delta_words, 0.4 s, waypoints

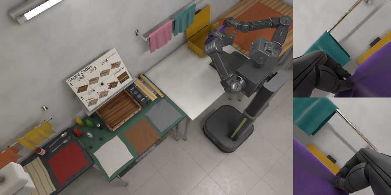R 535 1425 1470, -39 80 46, -51 -60 62, 1, tips 12 29 105, 15 44 106, 4 42 106, -11 39 102, -23 40 92. L 407 1425 1364, -38 80 46, 51 60 -62, 2, tips 14 -28 106, 23 -41 105, 4 -44 106, -11 -39 103, -23 -40 92. Base. Camera 1821, -9 87 48, 99 10 0

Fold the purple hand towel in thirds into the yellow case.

R away 1 close 1t503523490i501487495m500494496r500500500l500501500 L away 1 close 2t502472488i494511495m500508496r500500500l500500500 B583431499
